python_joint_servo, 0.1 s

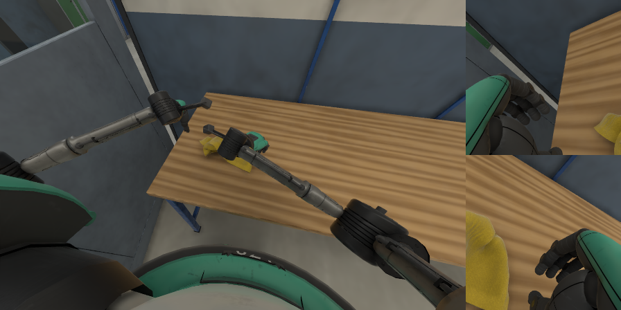R joints 42 7 -66 97 -7 -105 83, 462 33 124, 12 -6 -99, 90 -41 14, 23, tips 16 31 123, 21 67 124, 4 72 125, -12 72 122, -28 74 109. L joints 35 61 -44 121 20 -81 76, 502 288 189, 19 6 -98, -87 -45 -20, 43, tips 15 -18 124, 21 -76 125, 4 -76 125, -12 -77 122, -28 -79 109. Torso joints 336. Base. Head 12 50. Camera 93 16 585, 59 13 -79, 21 -98 -1
right.servo_j([0.733, 0.117, -1.158, 1.687, -0.115, -1.829, 1.453])
right.gripper.move(0.023)
right.move_thumb(0.016, 0.031, 0.123)
right.move_index(0.021, 0.067, 0.124)
right.move_middle(0.004, 0.072, 0.125)
right.move_ring(-0.012, 0.072, 0.122)
right.move_little(-0.028, 0.074, 0.109)
left.servo_j([0.618, 1.069, -0.767, 2.107, 0.341, -1.417, 1.334])
left.gripper.move(0.043)
left.move_thumb(0.015, -0.018, 0.124)
left.move_index(0.021, -0.076, 0.125)
left.move_middle(0.004, -0.076, 0.125)
left.move_ring(-0.012, -0.077, 0.122)
left.move_little(-0.028, -0.079, 0.109)
torso.move(0.336)
base.move(0.000, 0.000, 0.000)
head.move(0.210, 0.874)

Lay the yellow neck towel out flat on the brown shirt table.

right.servo_j([0.723, 0.111, -1.165, 1.657, -0.126, -1.801, 1.464])
right.gripper.move(0.034)
right.move_thumb(0.015, 0.023, 0.125)
right.move_index(0.021, 0.071, 0.125)
right.move_little(-0.028, 0.075, 0.109)
left.servo_j([0.554, 1.127, -0.784, 2.153, 0.259, -1.276, 1.339])
left.gripper.move(0.044)
